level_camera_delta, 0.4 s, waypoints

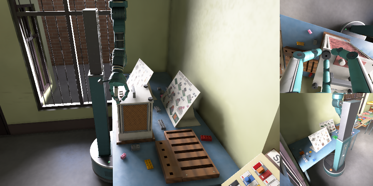R -121 505 941, 0 100 -1, 11 1 99, 32, tips 0 -24 152, 21 12 152, -21 12 152. Base. Camera 1565, 0 44 90, 100 1 0

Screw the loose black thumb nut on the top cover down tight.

R499500500500501500491t500505500i496497500m504498500 B500500500
